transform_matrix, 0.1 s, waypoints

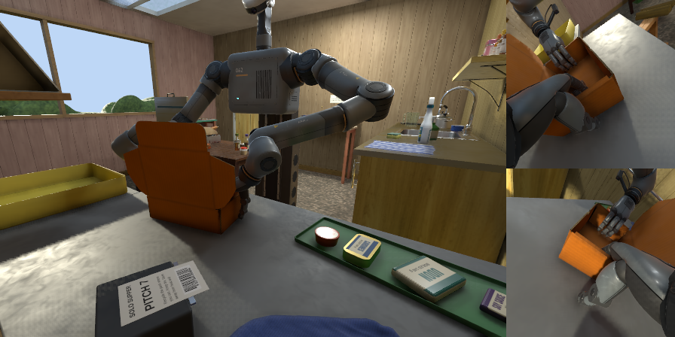R 512 -110 18, -5 5 -100, -13 99 5, 54, tips 17 12 124, 27 84 125, 6 81 125, -16 82 121. L 459 142 20, -5 -1 -100, -17 98 0, 39, tips 17 -26 123, 27 -81 125, 6 -82 124, -16 -81 121. Base. Camera 966 524 339, -82 -51 -27, -53 85 1
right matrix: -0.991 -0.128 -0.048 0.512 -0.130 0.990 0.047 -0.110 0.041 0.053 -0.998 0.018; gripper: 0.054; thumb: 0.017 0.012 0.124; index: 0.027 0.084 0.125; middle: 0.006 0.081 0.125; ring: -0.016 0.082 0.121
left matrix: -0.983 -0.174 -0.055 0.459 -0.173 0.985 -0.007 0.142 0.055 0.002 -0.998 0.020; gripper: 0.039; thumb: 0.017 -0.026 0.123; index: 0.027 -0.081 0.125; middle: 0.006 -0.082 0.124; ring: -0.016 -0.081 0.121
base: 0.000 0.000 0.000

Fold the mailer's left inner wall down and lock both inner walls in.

right matrix: -0.991 -0.121 -0.057 0.514 -0.124 0.991 0.054 -0.111 0.050 0.060 -0.997 0.007; gripper: 0.040; thumb: 0.017 0.018 0.124; index: 0.027 0.083 0.125; middle: 0.006 0.082 0.125
left matrix: -0.984 -0.172 -0.051 0.460 -0.172 0.985 -0.016 0.144 0.053 -0.007 -0.999 0.018; gripper: 0.037; thumb: 0.017 -0.028 0.123; index: 0.026 -0.081 0.125; middle: 0.006 -0.082 0.125
